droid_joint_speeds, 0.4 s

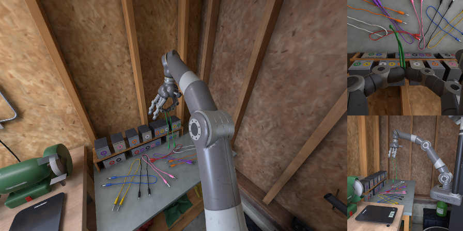R joints -1 31 16 45 -48 129 -150, 655 120 411, 2 12 -99, -45 89 10, 0, tips 0 -13 159, 30 94 177, 0 8 162, -30 94 177. Torso joints 642. Base. Camera 30 147 737, 86 -9 -50, -11 -99 0

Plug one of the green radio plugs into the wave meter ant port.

[0.00, 0.00, 0.00, 0.00, 0.00, 0.00, 0.00, 1.00, 0.000, 0.000, 0.000, 0.000, 0.000, 0.000, 0.000, 0.000, 0.000, 0.000, 0.000, 0.000, 0.000, 0.000, 0.000, 0.000]
